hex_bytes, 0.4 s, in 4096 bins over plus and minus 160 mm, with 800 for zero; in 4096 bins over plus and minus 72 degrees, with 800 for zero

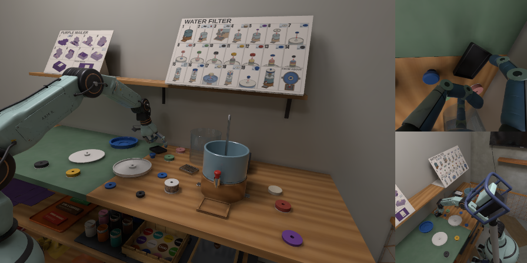R -222 437 1117, 24 94 24, 66 -34 68, 92, tips 0 28 99, 58 33 147, -58 33 147. Base. Camera 484, 2 29 96, 100 -5 0

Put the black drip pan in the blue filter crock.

89C7F48AF7FE7F47F058F80080F81F800800800800800800800800800
